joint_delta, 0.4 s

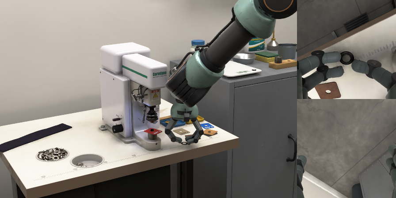R joints 25 0 83 0 -108 -90, 544 -237 96, 0 0 -100, 0 100 0, 126, tips 0 -75 146, 12 74 147, -12 74 147. L joints 6 42 73 42 -82 -86, 432 535 15, 1 1 -100, -27 96 0, 12, tips 0 16 130, 12 -16 132, -12 -11 129. Torso joints 753. Camera -1071 194 646, 91 28 -30, 29 -96 -2

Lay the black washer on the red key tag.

R500500499500500500500 L436529600481534656488t500497498i500506497m500500500
